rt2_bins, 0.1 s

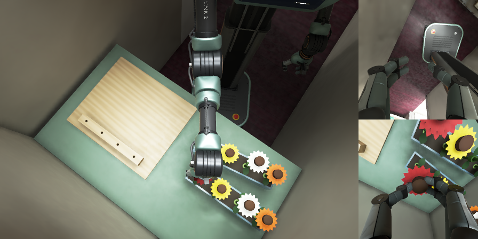R 617 -142 240, 5 4 -100, -21 98 3, 21, tips 0 -18 143, 12 19 145, -12 21 145. L 51 255 11, 1 3 -100, 1 -100 -3, 39, tips 0 29 145, 12 -28 147, -12 -28 147. Base. Camera 677 -223 1168, -25 -3 -97, -13 99 1

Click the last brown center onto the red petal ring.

0 128 128 134 128 128 128 243 128 128 128 128 128 128 128 128 128 129 128 128 128 128 128 175 128 128 128 128 128 128 128 128 128 128 128 128
